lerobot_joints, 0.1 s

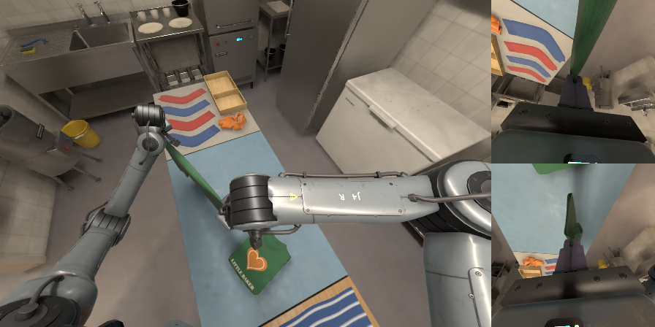R joints 99 4 -95 117 -71 -8 140, 332 105 384, 14 27 -95, -88 47 0, 5. L joints 23 35 -8 103 27 -110 36, 538 492 384, 24 44 -86, -88 47 0, 5. Torso joints 623. Base. Head 17 60. Camera 223 20 919, 48 15 -87, 30 -95 0
{"right_j1.pos": 98.6, "right_j2.pos": 4.4, "right_j3.pos": -94.9, "right_j4.pos": 116.9, "right_j5.pos": -70.8, "right_j6.pos": -8.1, "right_j7.pos": 140.1, "right_grip.pos": 5, "left_j1.pos": 22.7, "left_j2.pos": 34.9, "left_j3.pos": -7.7, "left_j4.pos": 102.9, "left_j5.pos": 27.1, "left_j6.pos": -110.5, "left_j7.pos": 36.2, "left_grip.pos": 5, "t1.pos": 623.0, "forward.pos": 0.0, "left.pos": 0.0, "turn_left.pos": 0.0, "pan.pos": 17.3, "tilt.pos": 60.1}

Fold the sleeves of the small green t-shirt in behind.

{"right_j1.pos": 98.6, "right_j2.pos": 4.5, "right_j3.pos": -94.9, "right_j4.pos": 117.0, "right_j5.pos": -70.9, "right_j6.pos": -8.1, "right_j7.pos": 140.1, "right_grip.pos": 0, "left_j1.pos": 22.8, "left_j2.pos": 35.0, "left_j3.pos": -7.7, "left_j4.pos": 102.7, "left_j5.pos": 27.1, "left_j6.pos": -110.5, "left_j7.pos": 36.3, "left_grip.pos": 0, "t1.pos": 623.0, "forward.pos": 0.0, "left.pos": 0.0, "turn_left.pos": 0.0, "pan.pos": 17.3, "tilt.pos": 60.1}
